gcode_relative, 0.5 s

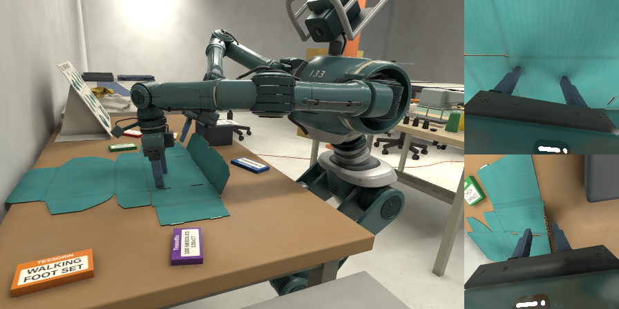R 447 -135 44, 39 2 -92, -92 -6 -39, 40. L 559 80 16, -12 2 -99, -19 -98 0, 80. Base. Camera 619 817 319, -31 -90 -31, -95 31 4

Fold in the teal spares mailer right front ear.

T1 G91 G1 X35.0 Y10.3 Z5.4 A-13.9 B3.1 C32.5 S40.2
T2 G91 G1 X0.0 Y0.0 Z0.0 A0.0 B0.0 C0.0 S80.0
